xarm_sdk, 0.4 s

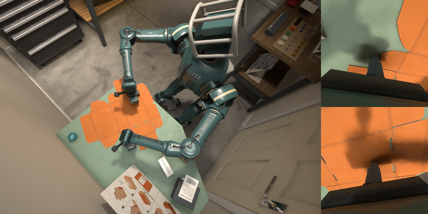R 446 -48 23, 1 6 -100, -2 -100 -6, 0. L 561 185 12, 1 0 -100, -2 -100 0, 0. Base. Camera 517 336 981, -22 -27 -94, -90 43 8
right.set_servo_cartesian([445.7, -47.7, 22.5, -176.5, -0.5, -1.0])
right.set_gripper_position(0)
left.set_servo_cartesian([560.9, 185.3, 12.1, 179.8, -0.8, -1.4])
left.set_gripper_position(0)
base.move(0.0, 0.0, 0.0)

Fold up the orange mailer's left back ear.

right.set_servo_cartesian([445.5, -47.1, 3.8, -176.5, -0.3, -0.9])
right.set_gripper_position(2)
left.set_servo_cartesian([560.6, 184.3, 8.1, 179.6, -0.7, -1.3])
left.set_gripper_position(3)
base.move(-0.1, 0.0, 0.0)
